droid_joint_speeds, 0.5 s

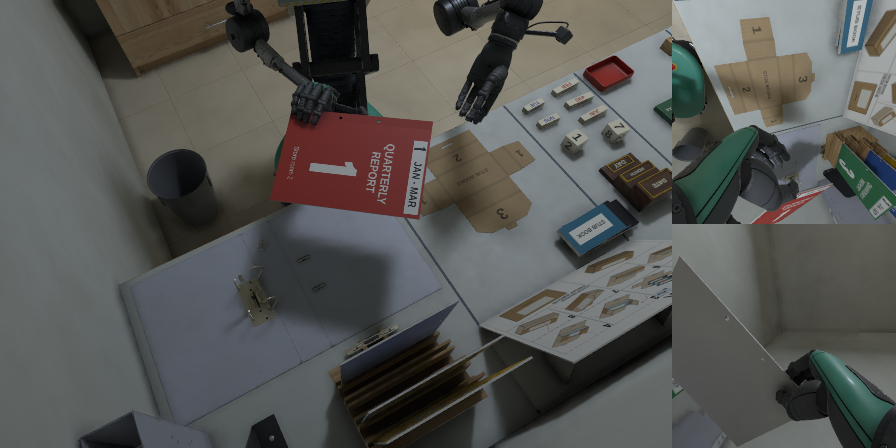R joints 14 6 -36 89 49 60 -73, 550 -79 1037, 93 -35 15, -8 20 98, 0, tips 16 46 122, 21 58 125, 3 55 125, -12 54 121, -28 55 110. L joints 29 19 11 108 47 -95 151, 582 259 1060, 80 -60 -9, 7 -5 100, 30, tips 15 -24 125, 21 -70 126, 4 -69 126, -12 -70 122, -27 -72 109. Torso joints 287. Base. Camera 1217 -53 1824, -47 0 -88, 10 99 -5

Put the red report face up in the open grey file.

[0.23, -0.38, -0.43, -0.40, 0.09, 0.63, -0.61, 1.00, 0.001, -0.002, 0.000, 0.000, 0.000, 0.000, 0.001, 0.002, 0.001, 0.000, 0.000, 0.000, 0.000, -0.002, -0.001, 0.00, 0.00, 0.00, 0.00, 0.00, 0.00, 0.00, 0.68, 0.000, 0.000, 0.000, 0.000, 0.000, 0.000, 0.000, 0.000, 0.000, 0.000, 0.000, 0.000, 0.000, 0.000, 0.000, 0.000, 0.000, 0.000, 0.000]
